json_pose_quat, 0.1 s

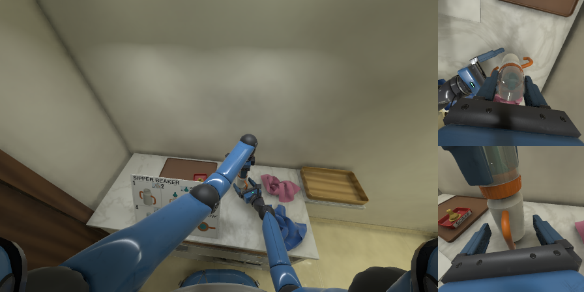R 579 -138 55, 88 38 -29, 39 -92 0, 90. L 594 -132 156, 0 -1 -100, 99 -12 0, 54. Base. Camera 112 0 858, 69 0 -72, 0 -100 0
{"right": {"position": [0.579, -0.138, 0.055], "rotation": [0.122, -0.787, -0.161, -0.583], "gripper": 0.090}, "left": {"position": [0.594, -0.132, 0.156], "rotation": [0.003, 0.750, 0.662, -0.001], "gripper": 0.054}, "base": [0.000, 0.000, 0.000]}

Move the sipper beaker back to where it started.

{"right": {"position": [0.547, -0.151, 0.070], "rotation": [0.121, -0.786, -0.160, -0.585]}, "left": {"position": [0.595, -0.125, 0.192], "rotation": [0.002, 0.744, 0.668, -0.001], "gripper": 0.044}, "base": [0.000, 0.000, -0.001]}
